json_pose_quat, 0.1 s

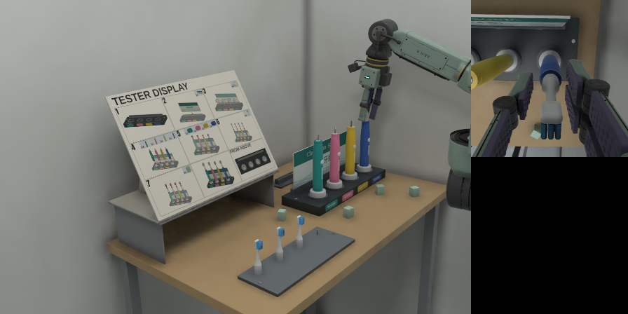R 661 -309 1064, 17 0 -98, 1 -100 0, 32. Base. Camera -83 1053 1442, 66 -69 -31, -73 -68 -4
{"arm": {"position": [0.661, -0.309, 1.064], "rotation": [0.000, -0.996, -0.007, -0.088], "gripper": 0.032}, "base": [0.000, 0.000, 0.000]}

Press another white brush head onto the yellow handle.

{"arm": {"position": [0.661, -0.309, 1.074], "rotation": [0.001, -0.996, -0.006, -0.087]}}
